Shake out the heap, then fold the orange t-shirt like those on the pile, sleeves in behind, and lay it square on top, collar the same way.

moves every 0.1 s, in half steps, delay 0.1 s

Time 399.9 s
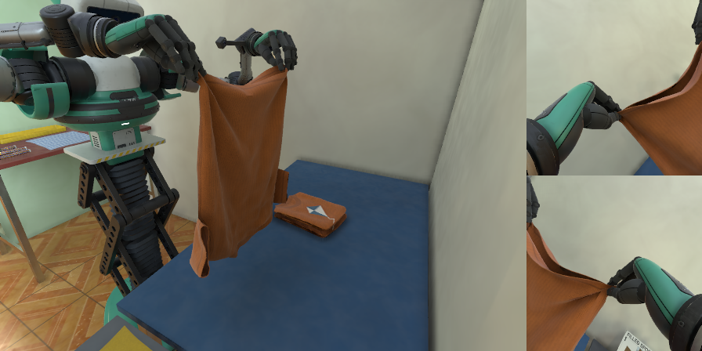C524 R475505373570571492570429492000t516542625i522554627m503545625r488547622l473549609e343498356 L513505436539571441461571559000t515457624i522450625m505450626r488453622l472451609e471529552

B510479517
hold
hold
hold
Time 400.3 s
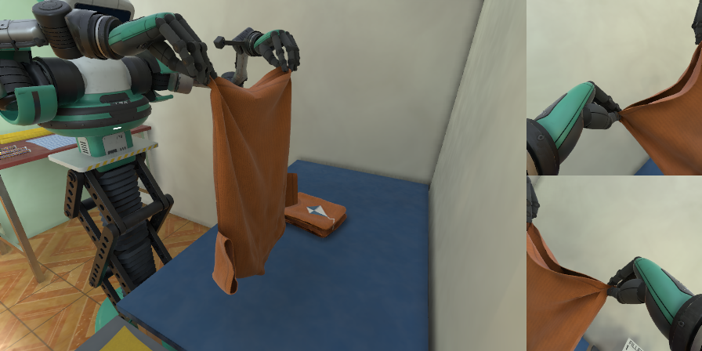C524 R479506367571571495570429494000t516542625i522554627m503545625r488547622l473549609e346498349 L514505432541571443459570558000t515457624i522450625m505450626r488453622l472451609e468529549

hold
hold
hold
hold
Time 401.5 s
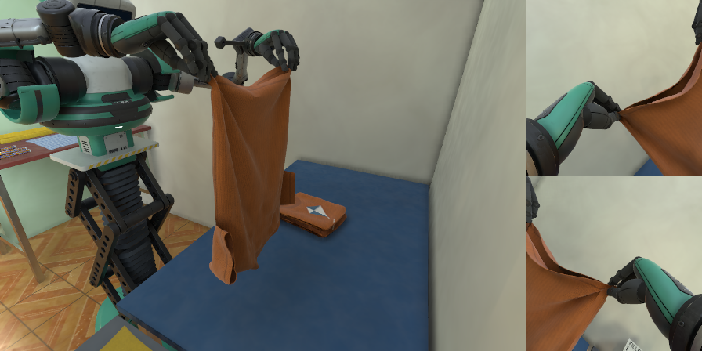C524 R478505369571571495570429495000t516542625i522554627m503545625r488547622l473549609e346498350 L514505434541571443459571558000t515457624i522450625m505450626r488453622l472451609e468529549

R499496502e502510501 L499498502e506512494
Re502514501 Le507516492
Re502514501 L498494499e509516491
Re502516501 Le510518490
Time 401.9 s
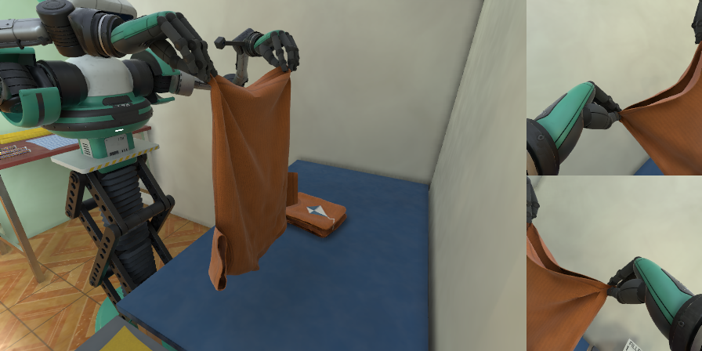C524 R478505370571571495570429495000t516542625i522554627m503545625r488547622l473549609e346499350 L514505434541571443459571558000t515457624i522450625m505450626r488453622l472451609e469531548

Re504522502 Le511522488
Re504522502 L499494502e512522486
Re504526500 Le515526485
R499496502e506528501 Le516528484
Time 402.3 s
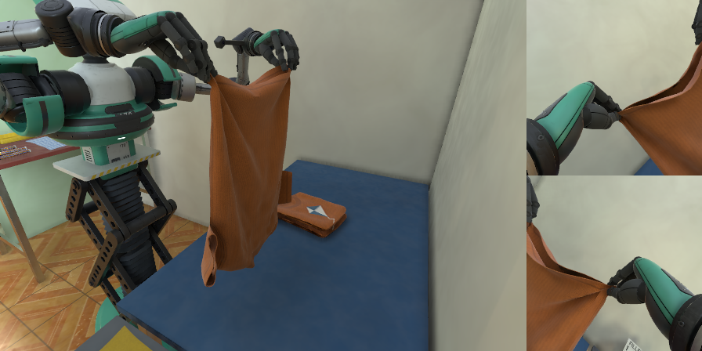C524 R478505369571571495570429495000t516542625i522554627m503545625r488547622l473549609e347503350 L514505434541571443459571558000t515457624i522450625m505450626r488453622l472451609e471535546

Re506530501 Le517528482
Re507532499 Le518528480
Re507532499 Le518528480
Re509532500 Le519528478
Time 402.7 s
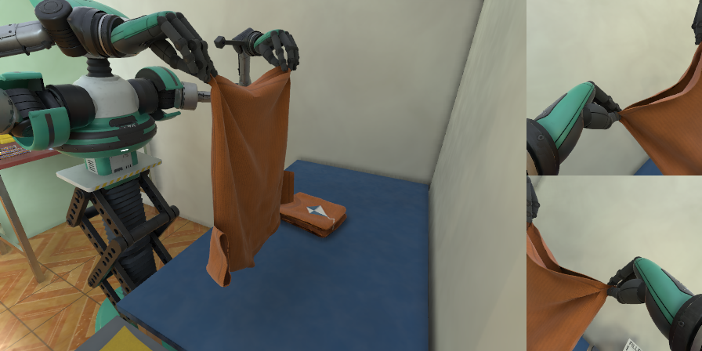C524 R478505369571571495570429495000t516542625i522554627m503545625r488547622l473549609e348511350 L515505434541571443459571558000t515457624i522450625m505450626r488453622l472451609e475542541

Re510534499 L497496501e520528477
Re512534500 Le518528476
Re512532500 Le517524477
Re512532500 Le516524479
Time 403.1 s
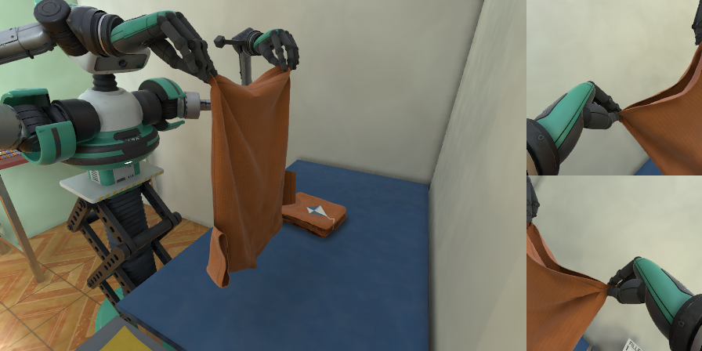C524 R478505369571571495570429495000t516542625i522554627m503545625r488547622l473549609e351517350 L514505434541571443459571558000t515457624i522450625m505450626r488453622l472451609e479547537

Re513534498 L499498502e517524477
Re514534499 Le517524477
Re516534500 Le518524476
Re516536500 Le519524474
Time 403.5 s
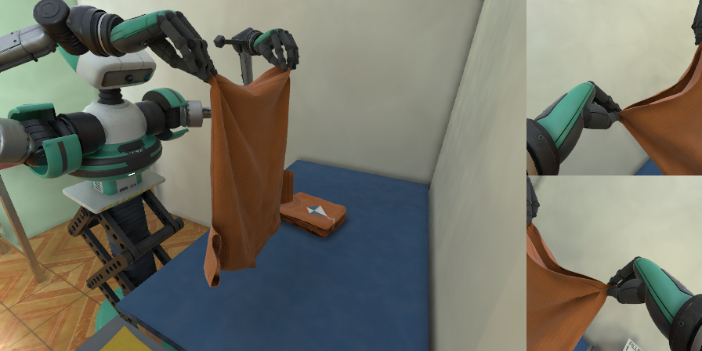C524 R478505369571571495570429495000t516542625i522554627m503545625r488547622l473549609e354524350 L514505434541571443459571558000t515457624i522450625m505450626r488453622l472451609e482552532

Re519538499 L500500500e517524473
R498500499e517534498 Le515522476
Re514526499 Le513516480
Re512520500 L497498501e509512484
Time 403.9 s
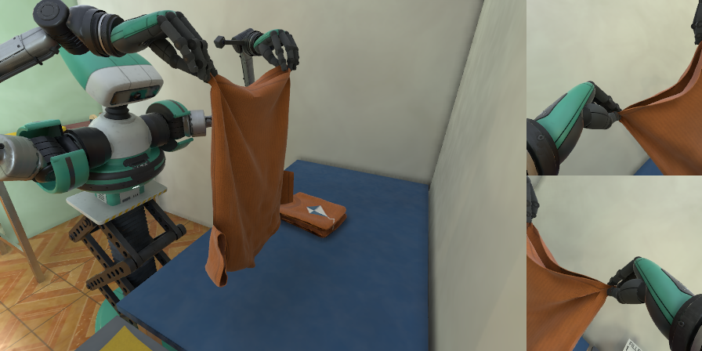C524 R479505369570571495571429495000t516542625i522554627m503545625r488547622l473549609e357529350 L515505434541571443459570558000t515457624i522450625m505450626r488453622l472451609e485555528

R499500502e511516501 Le507512488
Re509514500
L502504501
R500502500
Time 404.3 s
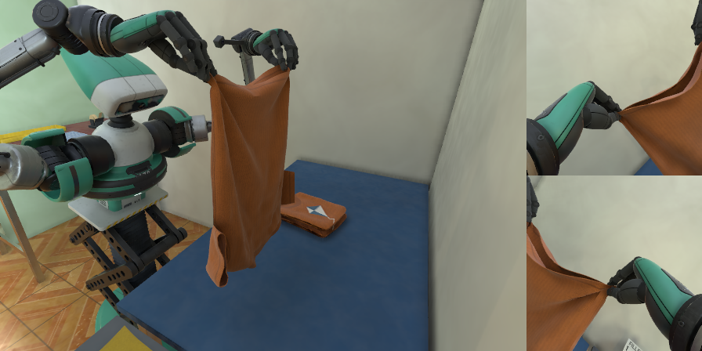C524 R478505369571571495570429495000t516542625i522554627m503545625r488547622l473549609e359533350 L514505434541571443459571558000t515457624i522450625m505450626r488453622l472451609e487557525

hold
hold
hold
L501502498
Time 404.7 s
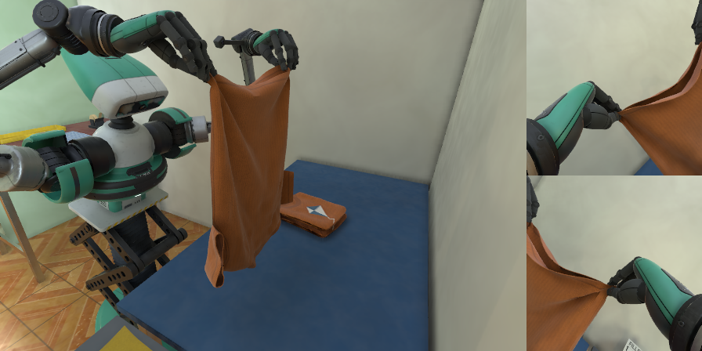C524 R478505370571570495570429495000t516542625i522554627m503545625r488547622l473549609e359533350 L514505434541571443459571558000t515457624i522450625m505450626r488453622l472451609e487557525

hold
R500500500
hold
hold
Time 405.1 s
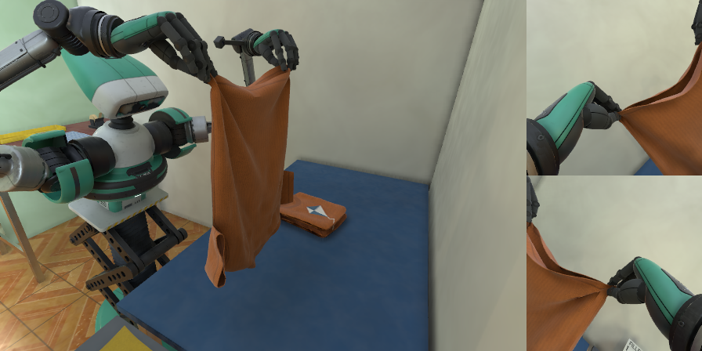C524 R478505369571571495570429495000t516542625i522554627m503545625r488547622l473549609e359533350 L514505434541571443459571558000t515457624i522450625m505450626r488453622l472451609e487557525

hold
hold
hold
hold
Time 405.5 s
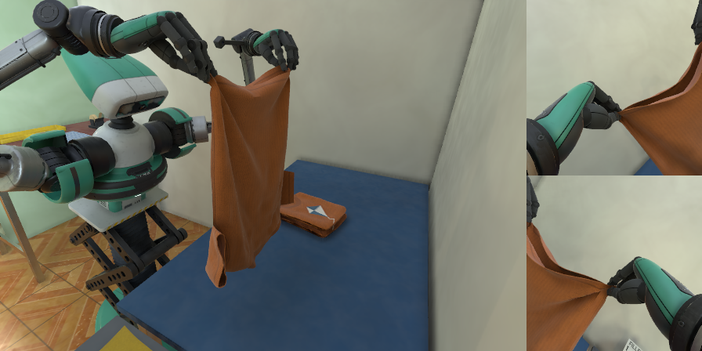C524 R478505369571571495570429495000t516542625i522554627m503545625r488547622l473549609e359533350 L514505434541571443459571558000t515457624i522450625m505450626r488453622l472451609e487557525

hold
hold
hold
R502502492e504508497 L506502501
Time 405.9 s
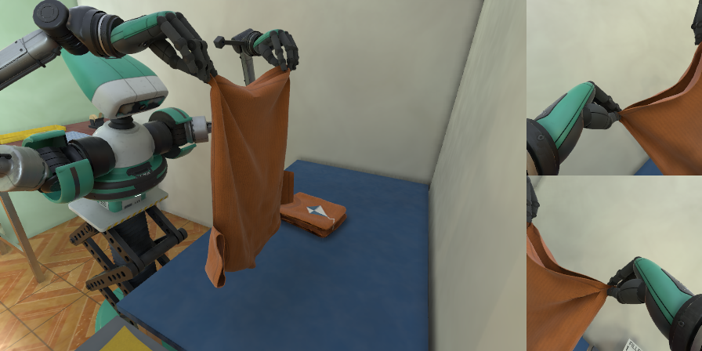C524 R478505369571571495570429495000t516542625i522554627m503545625r488547622l473549609e359533350 L514505434541571443459571558000t515457624i522450625m505450626r488453622l472451609e487557525

R503502486e507514495 L512504502499500502500
R504504480e508516493 L516502504
R509486480499500497500e514508496 L521486503496500498500
R533424473499500481500e536484509 L541422488483500489500
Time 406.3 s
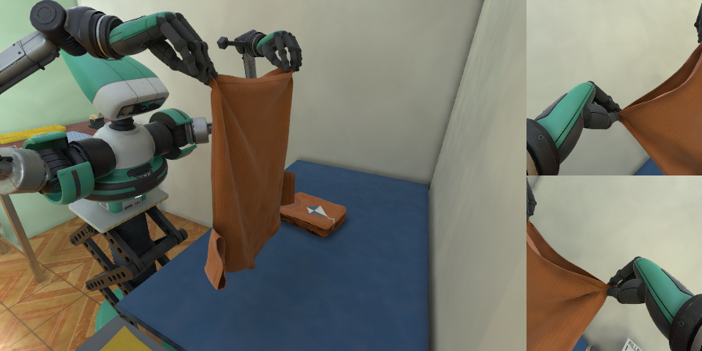C524 R480505366571570495570429495000t516542625i522554627m503545625r488547622l473549609e361536349 L518505434541570442459571557000t515457624i522450625m505450626r488453622l472451609e487558524

R555366466499500465500e564466521 L560368474472500480500
R547386473499500470500e550470521 L549388477476498482500
R516466488499500490500 L516468491492498493500
R464584519500502525500 L464584516520500513500
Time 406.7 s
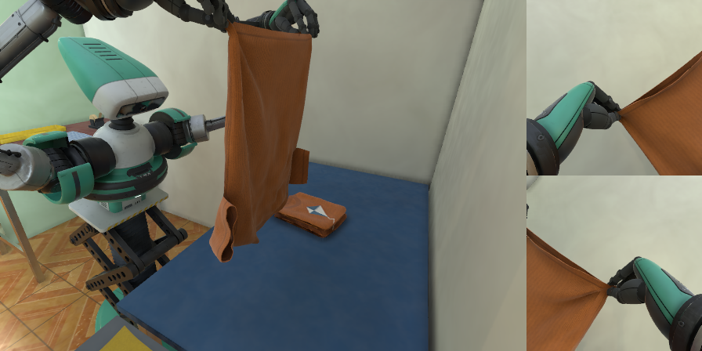C524 R488487361581559495559419496000t516542625i522554627m503545625r488547622l473549609e369531352 L526487430547559434465581548000t515457624i522450625m505450626r488453622l472451609e487551516

R429662543503502549500 L425662536541500529500
R437640536502500542500 L436638533534498525500
R477548513500500516500 L477548513513500509500
R535418478499500477500e527474513 L537418482482502488500e500470470
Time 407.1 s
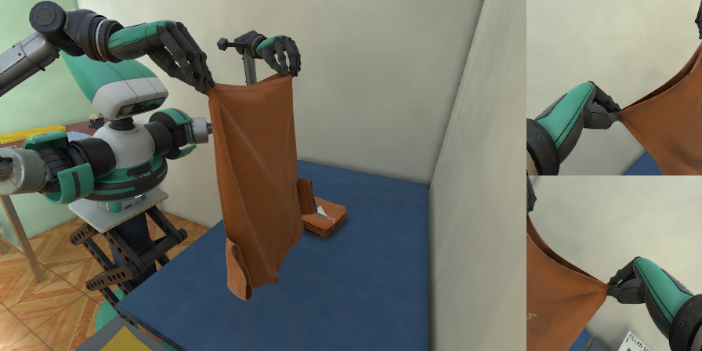C524 R477509367566575495575434495000t516542625i522555627m503545625r488547622l473549609e361537348 L516509436539575446456566561000t515457624i522450625m505450626r488453622l472451609e487559525

R572338460497500451500e561456527 L575338464461500472500e500444434
R558360466498498458500 L561360472466500475500e498450442
R520454488500500484500 L519454490488498489500e499484481
R463578521502500522500 L463578518518500512500
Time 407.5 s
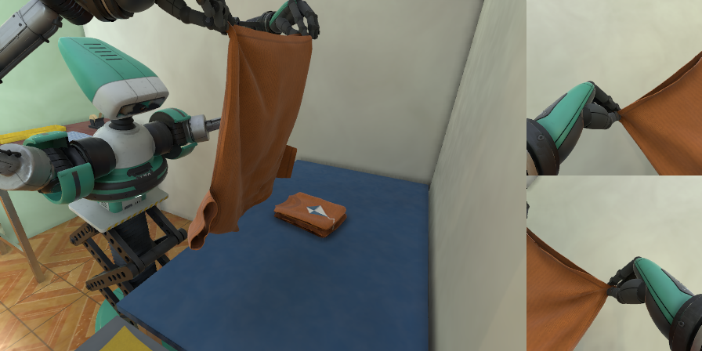C524 R488487361581559495559419496000t516542625i522555627m503545625r488547622l473549609e369531352 L527487430547559434466581548000t515457624i522450625m505450626r488453622l472451609e487551516

R427660542503500549500 L425662536539500528500
R437638536502500542500 L436640533534500525500
R477548513500500516500 L477548513513500509500
R537418479499500477500e529476514 L537416482482500488500
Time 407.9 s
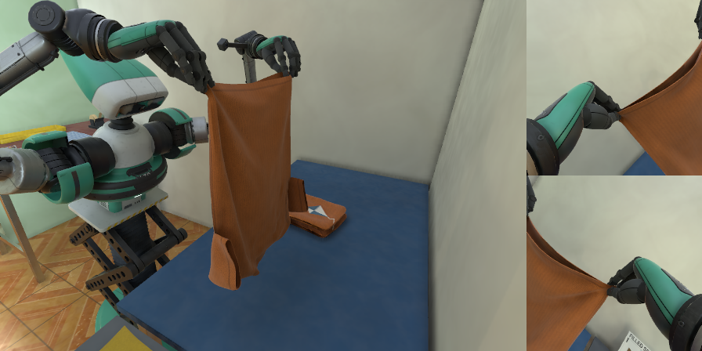C524 R477510367566575495575434494000t516542625i522555627m503545625r488547622l473549609e361536348 L516510436538575447456566561000t515457624i522450625m505450626r488453622l472451609e487559525

R571338457496500452500e562458527 L575336464461500472500e499444431
R558360466496500457500e555466524 L560360469466500475500
R519452490500500484500e518490508 L521452491487500491500
R463578521502500522500e463520484 L462580520517500514500
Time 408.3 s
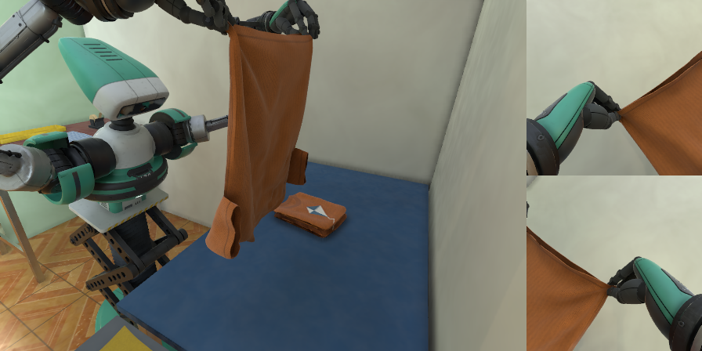C524 R488487361581559494559419496000t516542625i522555627m503545625r488547622l473549609e369531352 L527487430547559434465581548000t515457624i522450625m505450626r488453622l472451609e487551515

R427660542503500549500e434538475 L426662539539498528500
R437638536502500542500e447532480 L436638533535498524500
R473562515 L474562513
R513502493500500496500 L513500493496502498500
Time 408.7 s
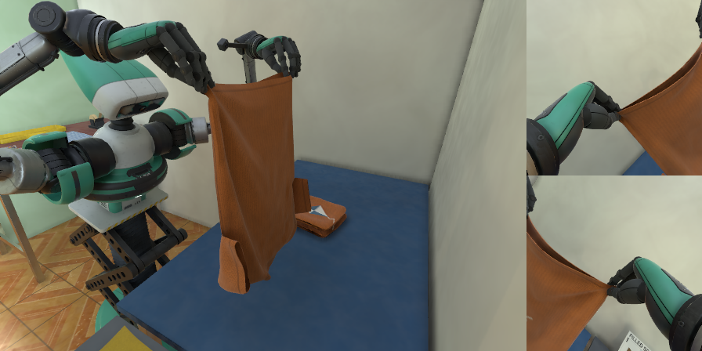C524 R477510367565576495575434494000t516542625i522555627m503545625r488547622l473549609e360536348 L516510436538576447456565561000t515457624i522450625m505450626r488453622l472451609e487558526

R531488481499500486500 L532490483489500492500
R533488482 L535488483489500492500
R526494487 L526492487
R513496493499500497500 L513498493
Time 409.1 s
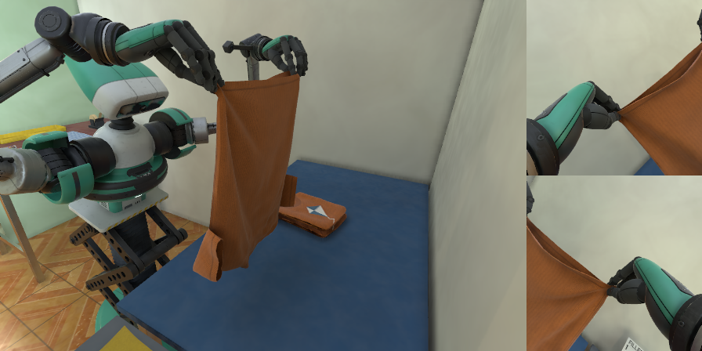C524 R483508364570571495571430495000t516542625i522555627m503545625r488547622l473549609e363536348 L522508432541571443459571557000t515457624i522450625m505450626r488453622l472451609e487560524

R504498497
hold
hold
hold
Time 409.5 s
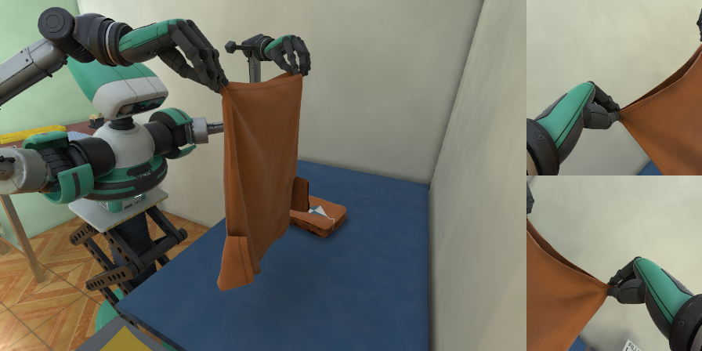C524 R484508363571571494570429495000t516542625i522555627m503545625r488547622l473549609e363536348 L522508432541571443459571557000t515457624i522450625m505450626r488453622l472451609e487560523

hold
hold
hold
hold
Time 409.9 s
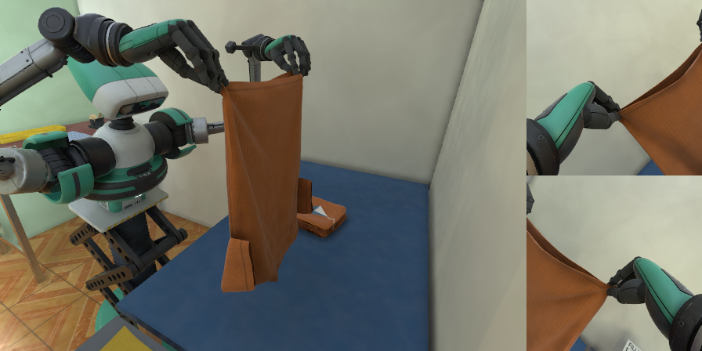C524 R484508363571571494570429495000t516542625i522555627m503545625r488547622l473549609e363536348 L522508432541571443459571557000t515457624i522450625m505450626r488453622l472451609e487560523

hold
hold
hold
hold
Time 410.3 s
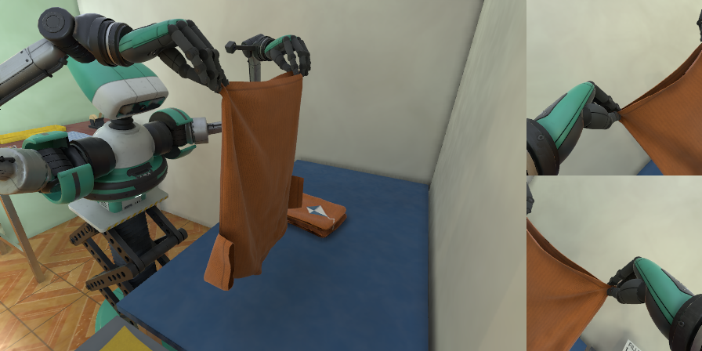C524 R484508363571571494570429495000t516542625i522555627m503545625r488547622l473549609e363536348 L522508432541571443459571557000t515457624i522450625m505450626r488453622l472451609e487560523

hold
hold
hold
hold
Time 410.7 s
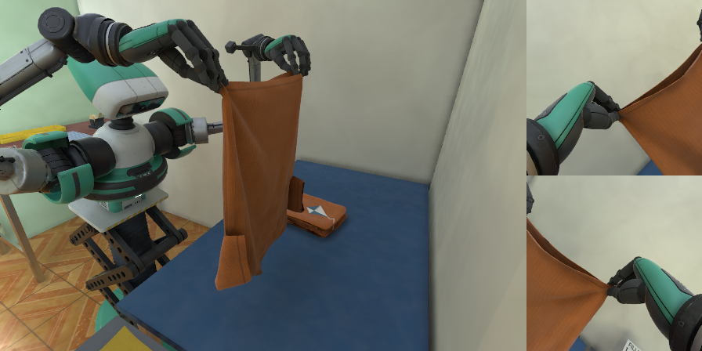C524 R484508363571571494570429495000t516542625i522555627m503545625r488547622l473549609e363536348 L522508432541571443459571557000t515457624i522450625m505450626r488453622l472451609e487560523

hold
hold
hold
hold
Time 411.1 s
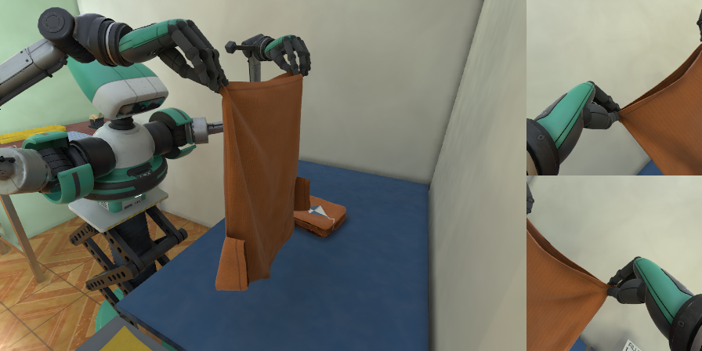C524 R484508363571571494570429495000t516542625i522555627m503545625r488547622l473549609e363536348 L522508432541571443459571557000t515457624i522450625m505450626r488453622l472451609e487560523

hold
hold
hold
hold
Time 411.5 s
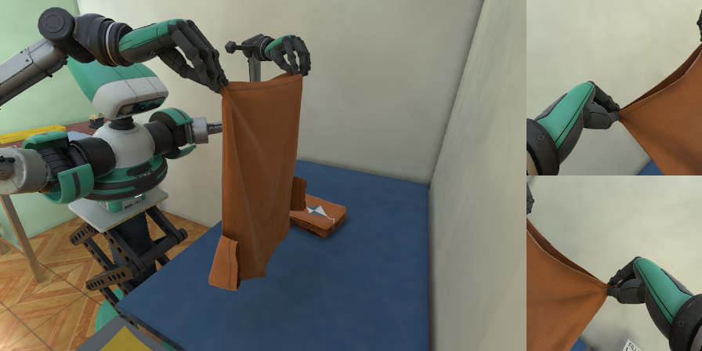C524 R484508363571571494570429495000t516542625i522555627m503545625r488547622l473549609e363536348 L522508432541571443459571557000t515457624i522450625m505450626r488453622l472451609e487560523

hold
hold
hold
hold
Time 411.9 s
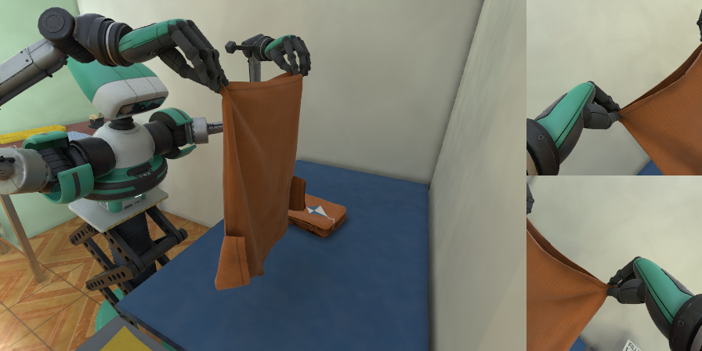C524 R484508363571571494570429495000t516542625i522555627m503545625r488547622l473549609e363536348 L522508432541571443459571557000t515457624i522450625m505450626r488453622l472451609e487560523

hold
hold
hold
hold
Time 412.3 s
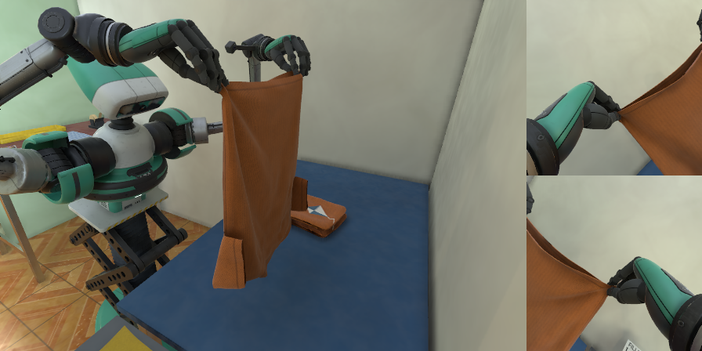C524 R484508363571571494570429495000t516542625i522555627m503545625r488547622l473549609e363536348 L522508432541571443459571557000t515457624i522450625m505450626r488453622l472451609e487560523

hold
hold
hold
hold
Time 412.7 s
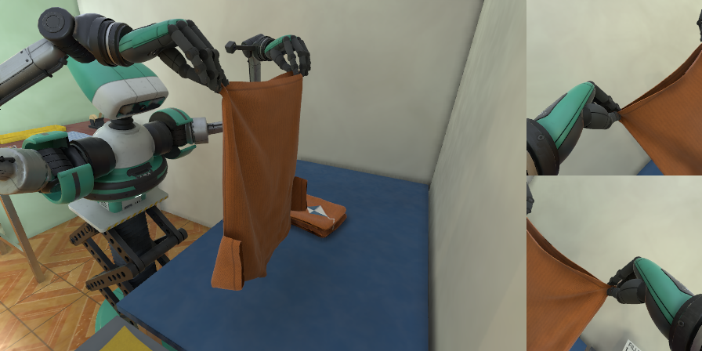C524 R484508363571571494570429495000t516542625i522555627m503545625r488547622l473549609e363536348 L522508432541571443459571557000t515457624i522450625m505450626r488453622l472451609e487560523

hold
hold
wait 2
R507498495 L507498495
R517498489 L517498489
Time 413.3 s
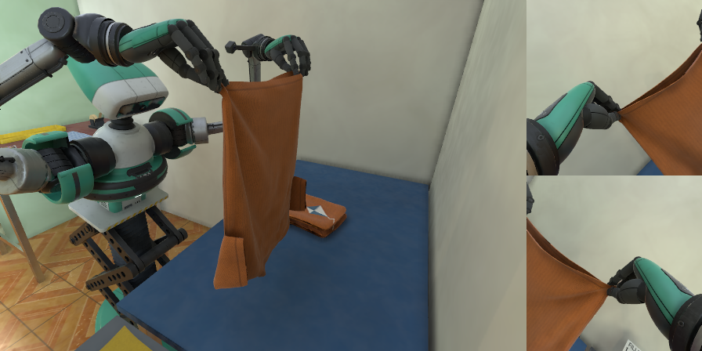C524 R484508363571571494570429495000t516542625i522555627m503545625r488547622l473549609e363536348 L522508432541571443459571557000t515457624i522450625m505450626r488453622l472451609e487560523

R535502483501502498500 L534500480498496499500
R550504475500506496500 L548504474496492498500
R565506465499510493500 L565508465496490495500
R577508460499512490500e548490513 L578508458492490493500
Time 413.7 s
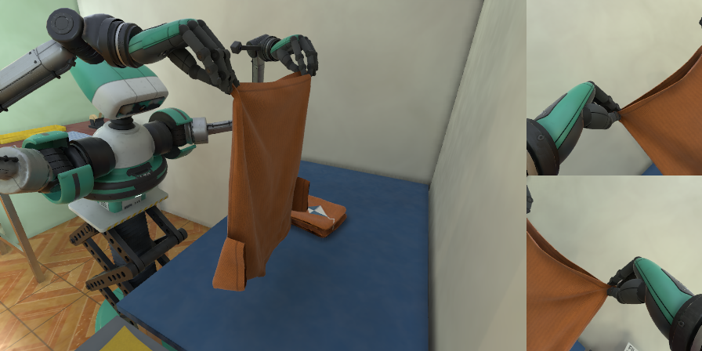C524 R490508360571570493570428493000t516542625i522555627m503545625r488547622l473549609e368536349 L528508429543570443458571556000t515457624i522450625m505450626r488453622l472451609e488560520

R590510453499512490500e558490518 L589508451492488493500
R597510448499514490500 L595510447492486493500
R601510446497518489500 L599510445491482491500
R602510447498520487500 L600512443491480491500e494486440
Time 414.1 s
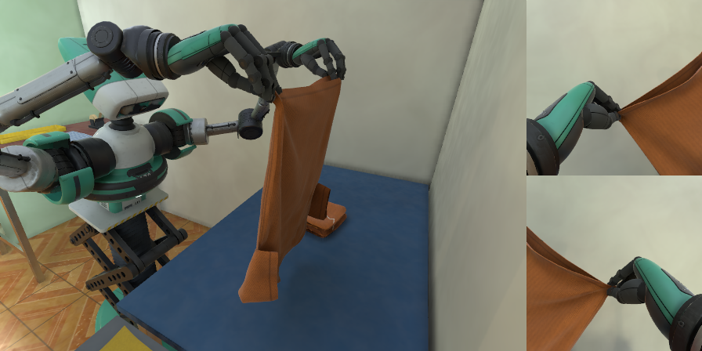C524 R507510350574566487565425488000t516542625i522555627m503545625r488547622l473549609e379534352 L545510419549566443456575549000t515457624i522450625m505450626r488453622l472451609e489560511

R599512449498518487500 L596512446491480491500
R593514451497518489500 L591512450491482491500
R581516456496516491500 L581516456493486492500
R571518462498512492500 L570518461495488493500t507456471
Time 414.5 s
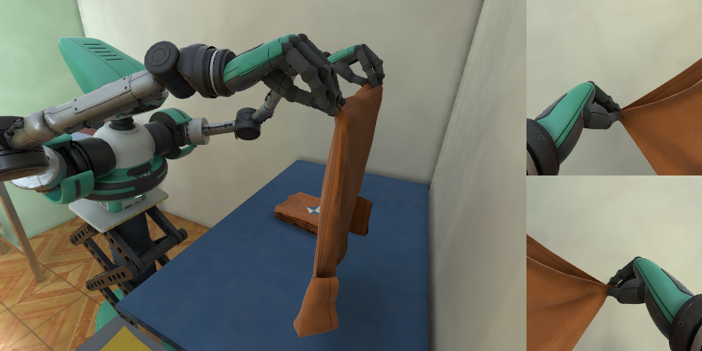C524 R529514338576560475557420482000t516542625i522555627m503545625r488547622l473549609e402536362 L567514407561560447455580539000t515457624i522450626m505450626r488453622l472451609e486555494

R549522472498508495500 L548522474497490496500
R529526484499506497500 L528526483499492497500
R507530495500506500500 L506530497500494500500
R491534504501502503500 L489536503501498503500
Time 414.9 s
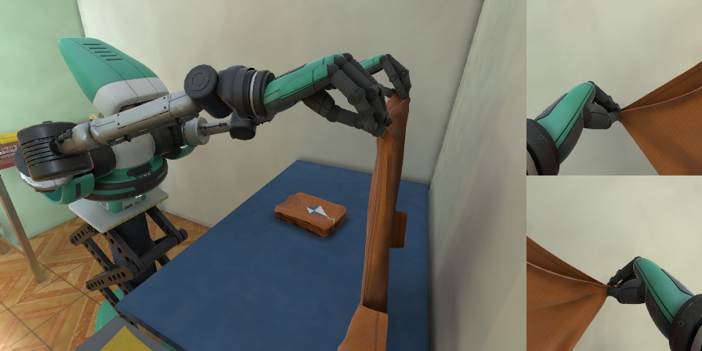C524 R538518333576558471554418480000t516542625i522555627m503545625r488547622l473549609e409538367 L576518402564558450454581536000t515457624i522450626m505450626r488453622l472451609e484553487

R474542513 L473542515503502504500
R460548519502496505500 L462546523503504504500
R448554528503494506500 L451554528504504505500
R440558531504494509500 L441560532505506507500e513556571
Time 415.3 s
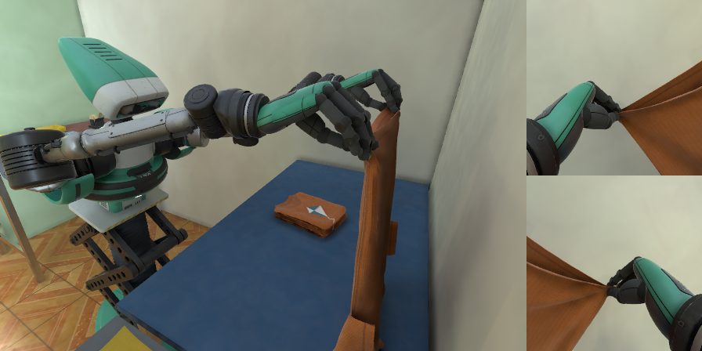C524 R533528336575560472556420479000t516542625i522555627m503545625r488547622l473549609e399541357 L571528405563560450453580537000t515457624i522450626m505450626r488453622l472451609e488566498

R438566534505492512500 L438566534509508509500e509550576
R435570535504492514500 L435570535509510512500e502544574
R435578535505490516500 L435578535511510513500
R435578535505490516500 L435576535511510513500
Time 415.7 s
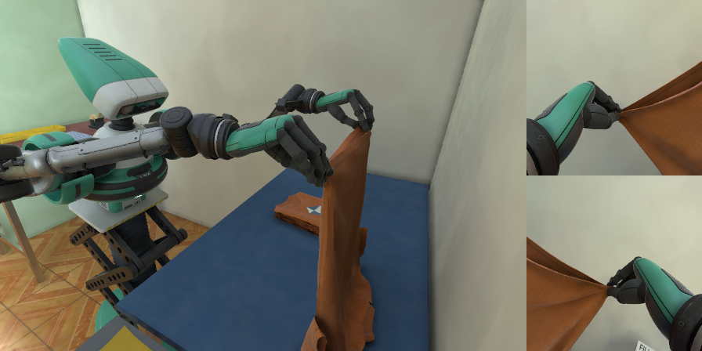C524 R522539342572565477562424480000t516542625i522555627m503545625r488547622l473549609e389544351 L560540411558565451450576542000t515457624i522450626m505450626r488453622l472451609e489574509

R433580534505488516500 L434580537511512513500
R435578535505488516500 L435578535511512513500
R435578535504488518500e442512484 L437578536511512513500
R435580535504490518500 L435578535511510513500
